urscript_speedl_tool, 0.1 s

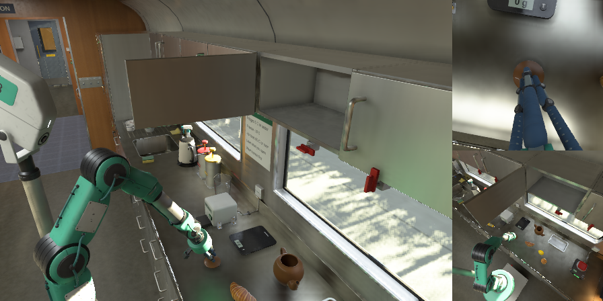R -81 1097 1145, 29 90 34, 95 -22 -24, 19. Camera 2017, 0 41 91, 100 1 0

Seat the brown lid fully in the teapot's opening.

speedl(in_tool([0.022, 0.020, -0.042, 0.00, 0.00, 0.00]), a=5)
rq_move(255)
